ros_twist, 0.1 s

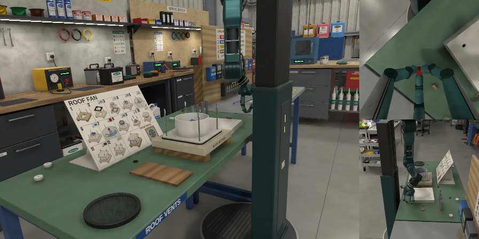R 99 -219 864, -1 0 -100, 90 44 -1, 10, tips 0 -12 152, 12 7 151, -12 7 151. Base. Camera -502 1217 1233, 59 -77 -26, -80 -59 -6

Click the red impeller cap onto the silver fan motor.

twist: {linear: {x: 0.130, y: 0.017, z: 0.047}, angular: {x: 0.06, y: -0.03, z: 0.67}}
gripper: {position: 0.010}
thumb: {thumb_x: 0.000, thumb_y: 0.000, thumb_z: 0.000}
index: {index_x: 0.000, index_y: 0.000, index_z: 0.000}
middle: {middle_x: 0.000, middle_y: 0.000, middle_z: 0.000}
cmd_vel: {linear: {x: 0.000, y: 0.000}, angular: {z: 0.00}}
